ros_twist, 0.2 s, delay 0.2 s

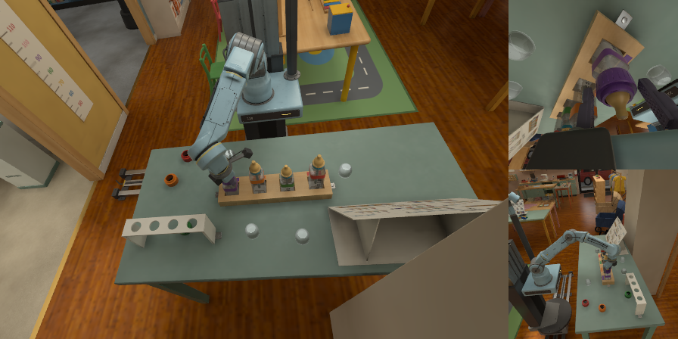R 662 -84 125, -11 13 -99, -75 -66 0, 59. Base. Camera 1086 75 806, -56 -10 -82, 2 99 -13

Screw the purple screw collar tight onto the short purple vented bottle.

twist: {linear: {x: -0.058, y: 0.013, z: 0.000}, angular: {x: -0.04, y: -0.01, z: 2.04}}
gripper: {position: 0.059}
cmd_vel: {linear: {x: 0.000, y: 0.000}, angular: {z: 0.00}}
